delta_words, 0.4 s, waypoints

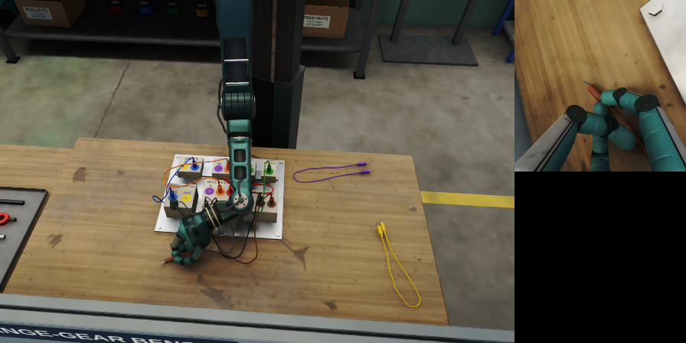R -226 1010 530, -58 77 -27, 69 64 32, 17, tips 0 30 106, 9 5 149, -9 5 149. Base. Camera 1866, 0 77 63, 100 0 0

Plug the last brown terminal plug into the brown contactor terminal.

R down 4 close 15t500500499i494497497m506497497
